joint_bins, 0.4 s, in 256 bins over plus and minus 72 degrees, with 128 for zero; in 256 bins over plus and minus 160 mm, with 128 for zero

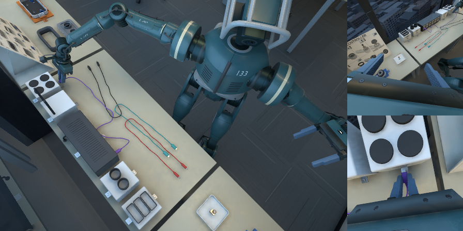R joints 39 91 -66 59 -66 47 -20, 351 -743 49, 34 -13 -93, -34 -94 0, 14. L joints -11 68 69 122 -59 95 -37, 307 359 403, 57 -60 -56, -82 -45 -35, 110. Torso joints 333. Base. Camera 760 -4 1038, -46 -11 -88, -45 88 12

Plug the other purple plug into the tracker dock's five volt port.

131 121 132 119 123 133 127 0 128 128 128 128 128 127 128 255 128 128 128 128
